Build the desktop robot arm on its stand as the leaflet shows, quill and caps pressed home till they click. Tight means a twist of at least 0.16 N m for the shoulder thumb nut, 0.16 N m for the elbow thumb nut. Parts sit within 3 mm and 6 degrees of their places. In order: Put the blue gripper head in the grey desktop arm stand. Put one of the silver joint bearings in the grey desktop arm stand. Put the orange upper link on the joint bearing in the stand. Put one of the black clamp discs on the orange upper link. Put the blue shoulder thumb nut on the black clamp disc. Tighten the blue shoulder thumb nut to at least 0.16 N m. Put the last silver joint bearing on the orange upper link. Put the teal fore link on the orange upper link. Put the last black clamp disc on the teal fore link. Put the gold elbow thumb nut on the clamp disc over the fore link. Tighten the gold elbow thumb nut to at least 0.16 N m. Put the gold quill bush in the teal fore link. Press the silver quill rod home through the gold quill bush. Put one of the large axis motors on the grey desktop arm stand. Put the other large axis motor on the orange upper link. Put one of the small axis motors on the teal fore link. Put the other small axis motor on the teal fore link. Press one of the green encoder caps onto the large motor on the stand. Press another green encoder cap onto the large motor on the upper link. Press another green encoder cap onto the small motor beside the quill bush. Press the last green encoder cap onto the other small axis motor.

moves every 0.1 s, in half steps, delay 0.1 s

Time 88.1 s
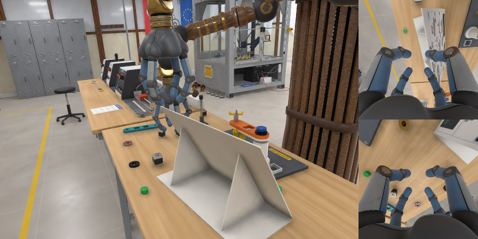C519 R486593496501600500407501462061t500460679i541500679m500540679r459500679e502502597 L490541420500600500544500590057t500539679i539500679m500462679r461500679e588479384

R405524542e503506509
R405524542e503508505
R403524544e503512496
R403524542e502512488
R405526542e500514478
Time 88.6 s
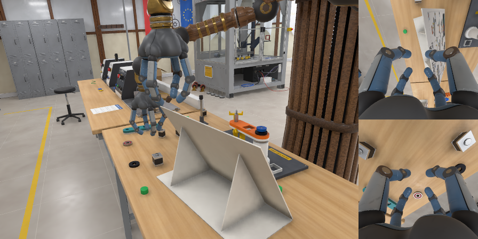C519 R459601509501600500407501462061t500460679i541500679m500540679r459500679e503504600 L490541420500600500544500590057t500539679i539500679m500462679r461500679e588479384

R406524540e499512469
R412522537e500514465
R421520535e501514462
R441516526e501512462
R463508516e500508467
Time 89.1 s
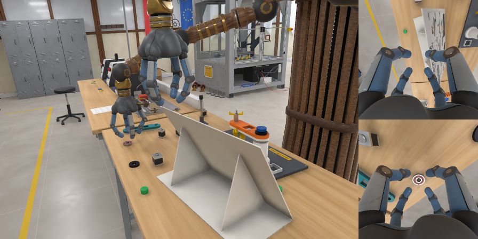C519 R434607520501600500407501462061t500460679i541500679m500540679r459500679e503507594 L489541420500600500544500590057t500539679i539500679m500462679r461500679e588479384

R484502507
R498498502
hold
hold
hold
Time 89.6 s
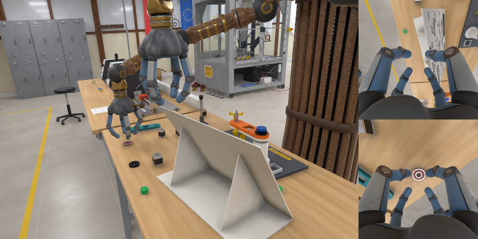C519 R431608522500600500407500462061t500460679i541500679m500540679r459500679e503507592 L490541420500600500544500590057t500539679i539500679m500462679r461500679e588479384

hold
R503498496
hold
R504496499
hold
hold
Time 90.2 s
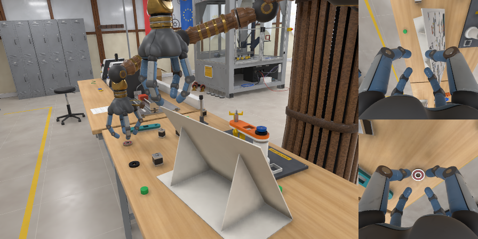C519 R431608521500600500407500462061t500460679i541500679m500540679r459500679e503507592 L489541420500600500544500590057t500539679i539500679m500462679r461500679e588479384

hold
R502518498t500505500i494500500m500495500r505500500
R502538498
R504540499t500505500i494500500r505500500
R504530501t500505500i494500500m500495500r506500500
R504520501500500502500t500505500i494500500m500495500r505500500
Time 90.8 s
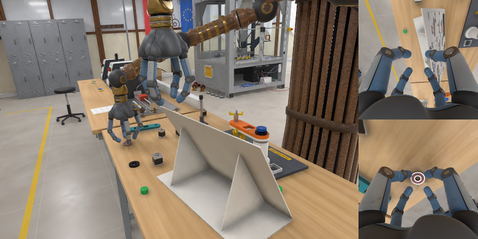C519 R431615521501600500407500462052t500464679i535500679m500536679r464500679e504511589 L489541420500600500544500590057t500539679i539500679m500462679r461500679e588479384

R502510500t500505500i494500500m500495500r506500500
R502504500t500505500i494500500m500495500r506500500
Rt500500499i499500500m500495500r506500500
Rt500499500i499500499m500495500r500500499
Rt500506498i490500496m500493497r509500496
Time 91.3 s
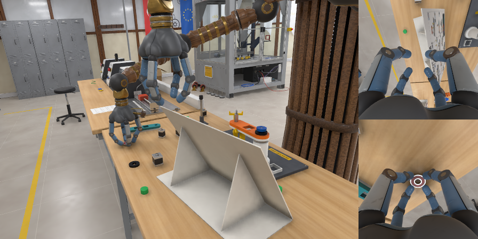C519 R431618521500600500407500462040t500470679i530500680m500530679r469500680e505513588 L490541420500600500544500590057t500539679i539500679m500462679r461500679e588479384

Rt500508498i489500496r510500496
hold
hold
hold
Ri491499496
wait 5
Rt500506497r510499496
hold
hold
hold
hold
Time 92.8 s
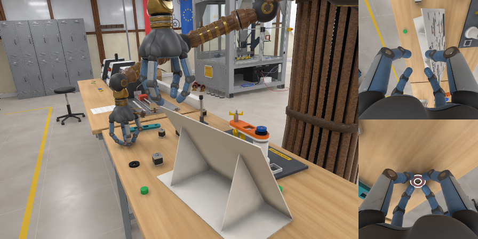C519 R431618521500600500407500462036t500471678i527500679m500527678r471500680e505513588 L490541420500600500544500590057t500539679i539500679m500462679r461500679e588479385

Ri493498497m499496498
hold
Ri493500497m500496498r508500496
hold
Rt500501500i493501497m500497499r506501497
Rt500502500i492501497m500495498r507501497
Rt500503499i490501496m500494497r509501496
R504504501m500493497r510501496
R506500501t500504498i488501495m500492496r511501495
R508484501t500505498i487501494m500491496r512501495
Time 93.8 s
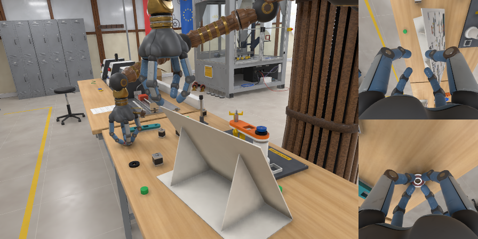C519 R431617521500600500407500462028t500476677i525499678m500524677r474499678e504513588 L490541420500600500544500590057t500539679i539500679m500462679r461500679e588479385

R514464499t500505497i486500493m500489495r513500494e495480507
R540446493t500506497i485500492m500488494r514500493e493470527
R569442488t500507496i484501491m500487493r516500492e495472540
R588448483t500508496i483501491m500486493e499480540
R595454480t500509495i482501490m500485492r518500490e500486533
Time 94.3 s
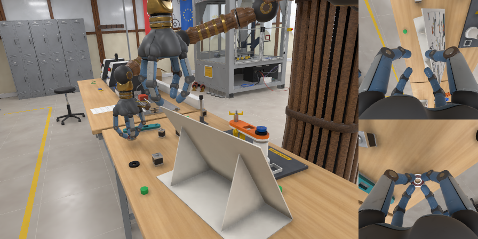C519 R439608519499600500407499462028t500476677i525499678m500524677r474500678e504507597 L489541420500600500544500590057t500539679i539500679m500462679r461500679e588478384

R599458479t500510495i480501489m500484491r519500490e501484529
R601460479m500483490r520500489e500486520
R601460479t500511494i478501488m500482490r521500488e501490516
R601460479t500512493i477501487m500481489r522500487e499490508
R601458479t500513493i476501486m500480488r523501487e497486504
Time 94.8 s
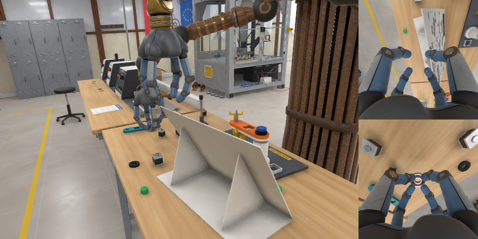C519 R466597513499600500407498462028t500476677i525499678m500524677r474499678e504502608 L489541420500600500544500590057t500539679i539500679m500462679r461500679e588479384

R602458477i475501485m500479487r524501486
R601460479t500514492i474501484m500478487r525500485
R601460479t500515491i473501483m500477486r526500484
R601460479t500516491i472501483m500476486r527500484e494490479
R602460477i471501482m500475485r528500483e492488476
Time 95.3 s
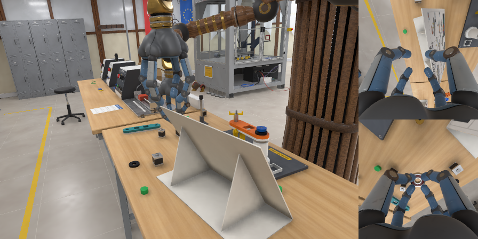C519 R493586507499600499407499462028t500476677i525499678m500524677r475500678e504499610 L490541420500600500544500590057t500539679i539500679m500462679r461500679e588479385

R602458477t500517490i470501481m500474484r529500482e491490468
R602458477t500518489i469501480m500473483r530500481e492494464
R601460479i468501479m500472482r531500480e493498462
R601460479t500519488i467501478m500471481r532500479e492496454
R601462479t500520488i466502478m499470481r533500479e491492448
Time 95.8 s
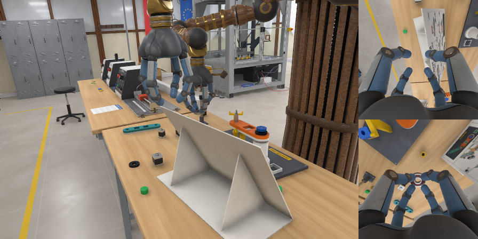C519 R520575500499600499407499462027t500476677i525498678m501524677r475500678e502495603 L490541420500600500544500590057t500539679i539500679m500462679r461500679e588479385

R599462479t500521487i465502477m499469480r534500478
R599466479i464502476m499469479r534500477
R597474481
R582492484
R563510489e502512454
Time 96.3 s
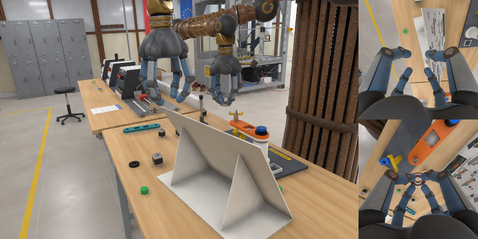C519 R547566494499600500407499462027t500477677i525498678m501524677r475500678e500494586 L490541419500600500544500590057t500539679i539500679m500462679r461500679e588479385

R538524494
R516526499
R506518503
hold
hold
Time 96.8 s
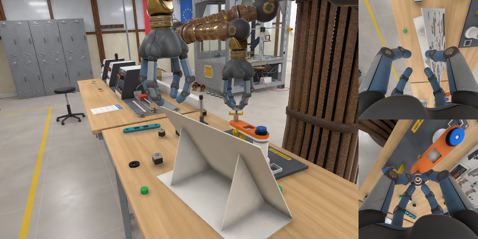C519 R556571492500600500407500462027t500477677i525498678m501524677r475500678e500498579 L490541419500600500544500590057t500539679i539500679m500462679r461500679e588479385

hold
hold
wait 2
R499500504
hold
hold
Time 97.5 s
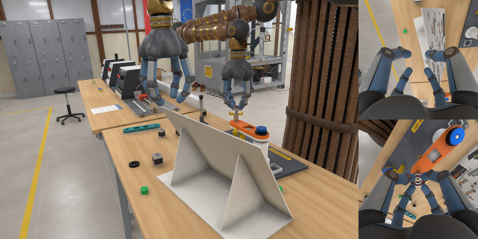C519 R556571492500600500407500462027t500477677i525498678m501524677r475500678e500498580 L490541419500600500544500590057t500539679i539500679m500462679r461500679e588479385

hold
hold
R500500500498500500500
R500504500
R500508502
R502508502
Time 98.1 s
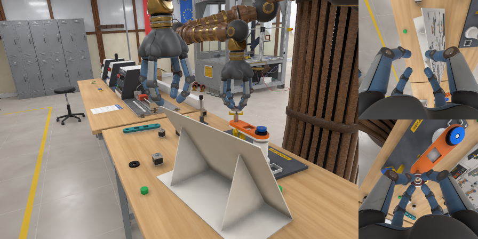C519 R555572492500600499407500462027t500477677i525498678m501524677r475500678e501499581 L490541419500600500544500590057t500539679i539500679m500462679r461500679e588479385

R502508502
R502510502
R502510502
R502510500
R502510500
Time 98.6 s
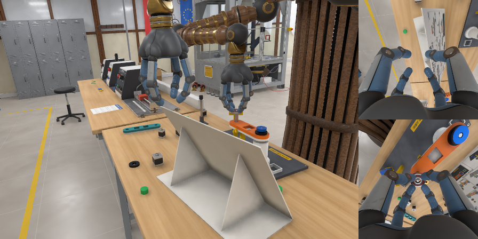C519 R555575492500600499407500462027t500477677i525498678m501524677r475500678e501501581 L490541419500600500544500590057t500539679i539500679m500462679r461500679e588479385

R502510502
R502508502
R502510502498500500500
R502510500
R502510500
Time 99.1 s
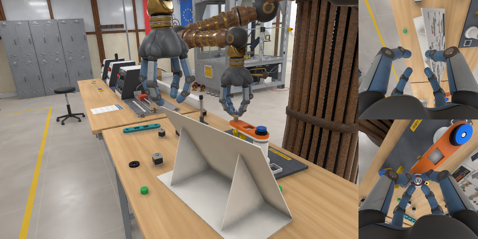C519 R555578492500600498407500462027t500477677i525498678m501524677r475500678e501503582 L490541419500600500544500590057t500539679i539500679m500462679r461500679e588479385

R502510500
R502510500
R502510502e500496500
R502510502e500498500
R502508500
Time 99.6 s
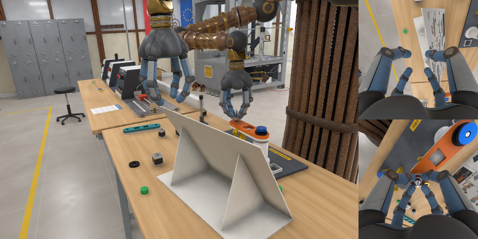C519 R555581492500600498407500462027t500477677i525498678m501524677r475500678e502504582 L490541419500600500544500590057t500539679i539500679m500462679r461500679e588479385

R502508500
R502510502
R502510502
R502510500
hold
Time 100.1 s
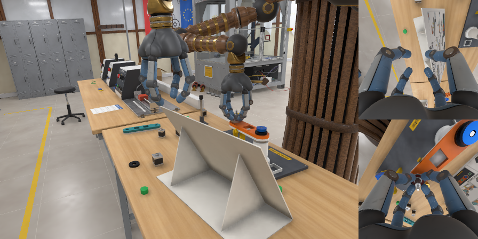C519 R555584492500600498407500462027t500477677i525498678m501524677r475500678e502506582 L490541419500600500544500590057t500539679i539500679m500462679r461500679e588479385

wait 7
R502498502t500517489i468502479m499472482r530500481
Rt500499496i490502491m499493493r509500492
R502496500t500483501i519502499m499521501r480500500
R500494500t500467503i530502501m499531502r469500501
R500478502t500469504i535501503m499535504r466500503
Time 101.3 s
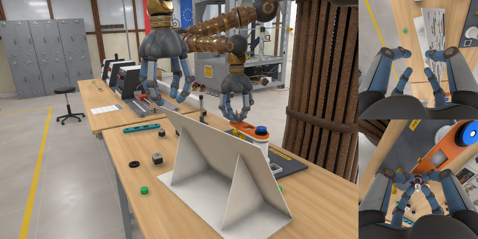C519 R555584492500600498407500462044t500467676i531500676m500531676r468500676e502506582 L490541419500600500544500590057t500539679i539500679m500462679r461500679e588479385

R495460505500496500500i520500502m500520502r481500502
R478456508500484500500t500495500m500508500
R457464513500472500500i501500500m500501500r499500500
R436482519500460500500
R423500523502450500500e495462552
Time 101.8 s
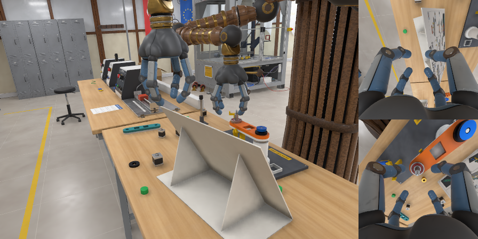C519 R548575494501600498415499448095t500442679i558500679m500557679r442500679e501499586 L490541419500600500544500590057t500539679i539500679m500462679r461500679e588479385

R419512524502448502500e498466548
R419518522500448502500e502480547
R419522522500448502500e503482543
R421524523500448502500
R419524522500448502500
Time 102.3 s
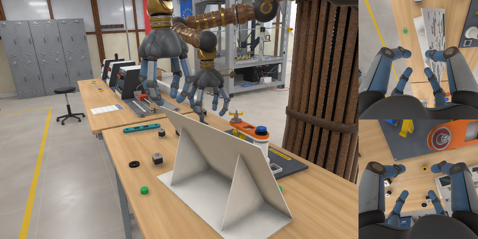C519 R525580500500600499450499413095t500443679i557500679m500557679r442500679e501491600 L490541420500600500544500590057t500539679i539500679m500462679r461500679e588479385

R419524522502450502500
R421524521500450502500
R421524523500448502500e503492519
R421524523500448502500e501488508
R421522523500448502500
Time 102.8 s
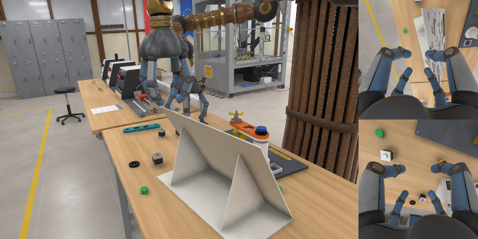C519 R503587507501600500498500400095t500443679i557500679m500557679r442500679e502489607 L489541420500600500544500590057t500539679i539500679m500462679r461500679e588479385

R421522523500448502500
R419524522500448502500
R421524521502448502500
R421524521500448502500e498508487
R421522521500448502500e498506487
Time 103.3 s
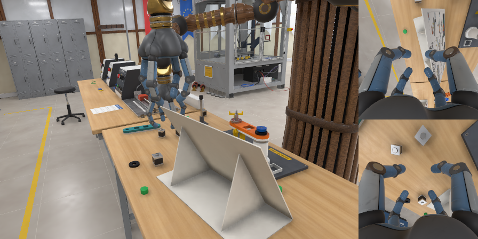C519 R480594513501600500547500412095t500443679i557500679m500557679r442500679e503489609 L489541420500600500544500590057t500539679i539500679m500462679r461500679e588479384

R421522523500450502500e499514486
R421524521500450502500e499518484
R421524521499448504500e498518479
R427522520500452502500e498522475
R436518517500458502500e500520478
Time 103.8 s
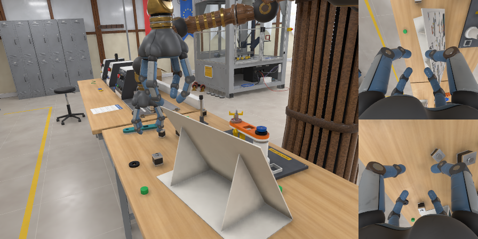C519 R457602520501600500583499444095t500443679i557500679m500557679r442500679e502492607 L489541420500600500544500590057t500539679i539500679m500462679r461500679e588479384

R453512512500468502500e498518475
R470508509499478504500e499512484
R487502504
R498500502500498502500
hold
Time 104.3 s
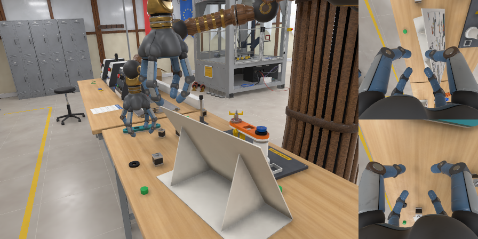C519 R447605523500600500593500464095t500443679i557500679m500557679r442500679e502494604 L490541420500600500544500590057t500539679i539500679m500462679r461500679e588479384

hold
hold
hold
R504496499
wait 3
B500496495
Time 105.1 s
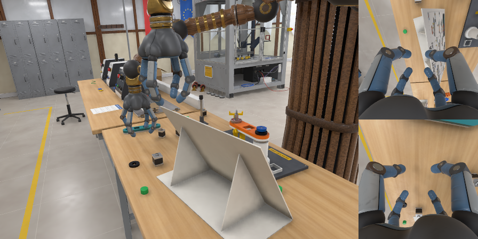C519 R448604522500600500593500464095t500443679i557500679m500557679r442500679e502494604 L489541420500600500544500590057t500539679i539500679m500462679r461500679e588479384

B500485481
B500472465
B500464457
B500466459
B500477472
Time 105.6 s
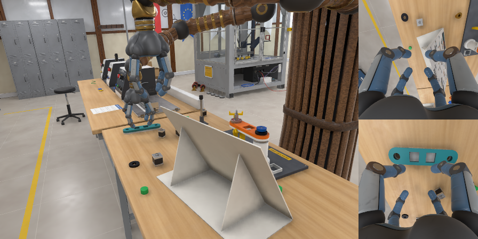C519 R442605556500600500589500454095t500443679i557500679m500557679r442500679e505494627 L473541450500600500553500585057t500539679i539500679m500462679r461500679e570479401

hold
hold
hold
hold
hold
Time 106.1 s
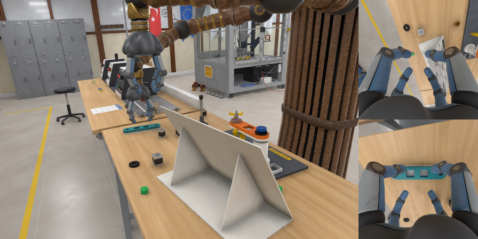C519 R443603564500600500587500451095t500443679i557500679m500557679r442500679e507494639 L470541456500600500556500583057t500539679i539500679m500462679r461500679e563479409

hold
hold
hold
hold
hold
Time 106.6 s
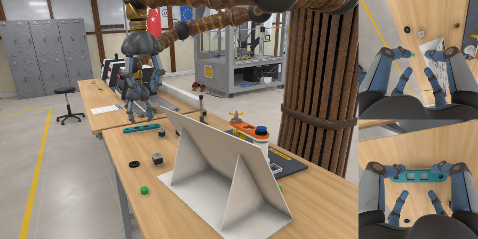C519 R442605567500600499587500451095t500443679i557500679m500557679r442500679e507494639 L469541460500600499556501583057t500539679i539500679m500462679r461500679e562479410

R504502491 L502500498 B500500500
R504508487500498500500
R504514491
R503518494
R504510499
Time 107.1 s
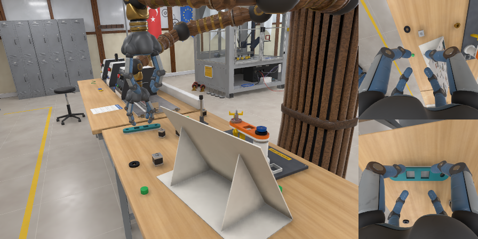C519 R442607564500600500588500452095t500443679i557500679m500557679r442500679e507496637 L469541459500600500556500583057t500539679i539500679m500462679r461500679e562479410

hold
hold
R502498500502500500500
hold
R502500500t500502500i497500500m500498500r502500500
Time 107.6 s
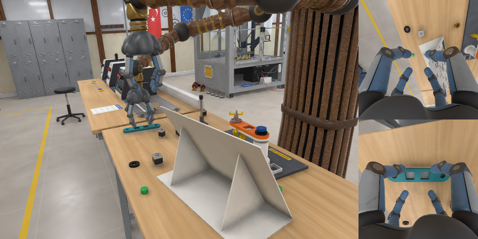C519 R443608564500600500588500452095t500443679i557500679m500557679r442500679e507497637 L469541459500600500556500583057t500539679i539500679m500462679r461500679e562479410

R502514502t500505500i495500500m500496500r504500500
R502528502m500496500r505500500
R502532502t500505500i495500500m500496500r504500500
R502526502t500505500i495500500m500496500r504500500e499516484
R502520500i495500500m500496500r504500500
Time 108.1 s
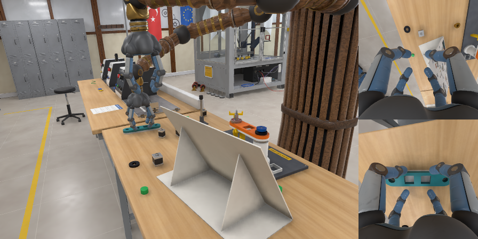C519 R442614565501600501588500452084t500449679i552500679m500553679r447500679e507501635 L469541459500600500556500583057t500539679i539500679m500462679r461500679e562479410

R502516500t500504500i495500500m500496500r504500500
R502512500t500504500i495500500m500496500r504500500
R502508500t500504500i495500500m500496500r504500500
Rt500504500i495500500m500496500r504500500
Rt500499500i501500500m500501500r500500501
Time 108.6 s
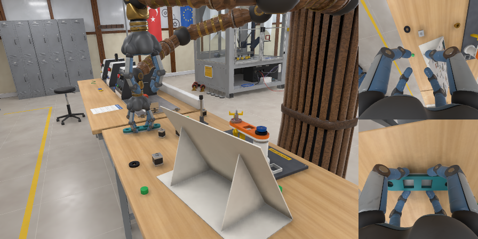C519 R442618565500600501588500452073t500455679i545500679m500547679r453500679e507503634 L469541459500600500556500583057t500539679i539500679m500462679r461500679e562479410

Rt500502499i496500499m500496499r504500499
Rt500506498i491501497m500492497r508500497
Rt500509497i488501496m500488496r512499496 L502500500
R502496498m501490497r510499497 L493514505
R502492498 L482532509
R504476499500502500500 L471556515
R513458496500506500500m502491498r510498497 L462572520e464532544
